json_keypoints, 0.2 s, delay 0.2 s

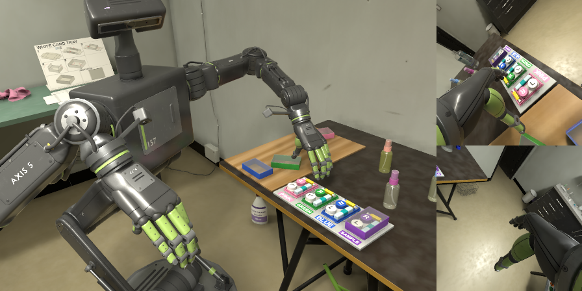R 380 -328 249, 0 0 -100, 100 0 0, 96, tips 15 -12 123, 21 106 124, 4 106 125, -13 107 122, -28 104 102. L 413 275 71, 0 0 -100, -79 61 0, 96, tips 15 23 117, 21 -113 121, 4 -112 122, -13 -114 117, -28 -109 99. Base. Camera 709 -628 620, -51 74 -44, 84 53 -8
{"right": {"points": [380.3, -327.8, 368.9, 322.1, -327.7, 249.0, 438.1, -327.7, 248.8], "thumb": [14.9, -12.0, 123.1], "index": [21.1, 105.6, 124.2], "middle": [3.9, 106.3, 125.3], "ring": [-12.6, 106.7, 121.6], "little": [-28.2, 104.3, 102.2]}, "left": {"points": [413.4, 274.5, 190.9, 366.9, 309.9, 71.1, 459.0, 239.3, 70.7], "thumb": [15.2, 23.3, 117.0], "index": [21.4, -113.2, 120.7], "middle": [4.1, -112.0, 122.3], "ring": [-12.8, -114.1, 117.5], "little": [-28.0, -108.6, 99.4]}, "base": [0.0, 0.0, 0.000]}

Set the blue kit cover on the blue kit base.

{"right": {"points": [380.1, -327.5, 369.0, 321.9, -327.4, 249.1, 437.9, -327.4, 248.9]}, "left": {"points": [375.4, 277.7, 192.6, 359.6, 333.2, 72.5, 391.7, 221.7, 72.8], "thumb": [15.1, 15.3, 121.4], "index": [21.4, -107.1, 123.5], "middle": [4.1, -107.7, 124.7], "ring": [-12.8, -107.9, 120.8], "little": [-28.2, -105.7, 101.9]}, "base": [-0.1, 0.0, 0.000]}
